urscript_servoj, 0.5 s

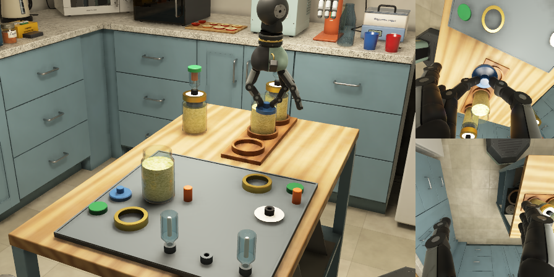R joints -36 135 38 111 -69 29 55, 492 -322 333, 0 0 -100, 0 100 0, 126, tips 0 -75 145, 23 74 147, 0 74 147, -23 74 147. L joints 106 43 -118 92 -73 11 -27, 565 294 190, 0 0 -100, 97 25 0, 14, tips 0 16 145, 23 -83 143, 0 -15 146, -23 -83 143. Torso joints 840. Base. Camera 314 1489 615, 30 -87 -40, -94 -33 1
servoj([-0.6342, 2.3493, 0.6616, 1.9440, -1.2029, 0.5043, 0.9550]) # right
rq_move(0) # right
set_thumb([0.000, -0.075, 0.145]) # right
set_index([0.023, 0.074, 0.147]) # right
set_middle([0.000, 0.074, 0.147]) # right
set_ring([-0.023, 0.074, 0.147]) # right
servoj([1.8504, 0.7497, -2.0545, 1.6139, -1.2722, 0.1850, -0.4735]) # left
rq_move(228) # left
set_thumb([0.000, 0.016, 0.145]) # left
set_index([0.023, -0.083, 0.143]) # left
set_middle([0.000, -0.015, 0.146]) # left
set_ring([-0.023, -0.083, 0.143]) # left
set_torso([0.840])
set_base([0.000, 0.000, 0.0000])

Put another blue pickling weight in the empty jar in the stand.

servoj([-0.6319, 2.3483, 0.6617, 1.9450, -1.2041, 0.5058, 0.9547]) # right
servoj([1.8162, 0.4452, -2.0328, 1.4745, -1.2361, 0.2482, -0.2966]) # left
rq_move(254) # left
set_thumb([0.000, 0.011, 0.143]) # left
set_middle([0.000, -0.008, 0.144]) # left
set_ring([-0.023, -0.083, 0.142]) # left
set_base([0.000, 0.000, -0.0003])
